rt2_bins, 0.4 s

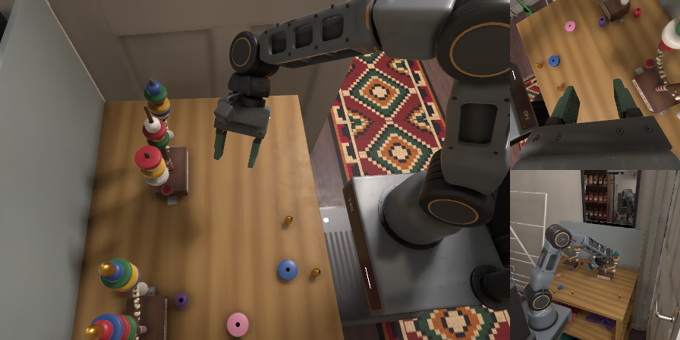R 456 -110 171, 23 67 -70, 95 -32 0, 56. Base. Camera 478 187 716, -9 -43 -90, -99 9 6

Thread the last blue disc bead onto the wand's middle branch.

0 108 167 107 127 127 184 102 128 128 128
